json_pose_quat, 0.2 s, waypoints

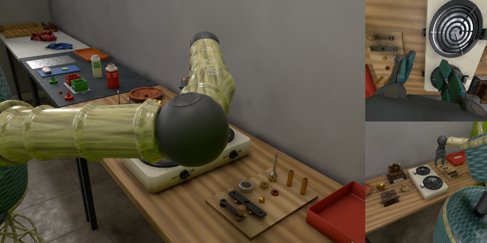R 663 -333 222, 0 1 -100, 35 94 1, 59. Base. Camera 22 -1004 667, 57 69 -44, 77 -64 -1
{"arm": {"position": [0.663, -0.333, 0.222], "rotation": [0.002, 0.177, 0.984, 0.003], "gripper": 0.059}, "base": [0.000, 0.000, 0.000]}

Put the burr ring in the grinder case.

{"arm": {"position": [0.681, -0.388, 0.196], "rotation": [0.002, 0.195, 0.981, 0.004]}}
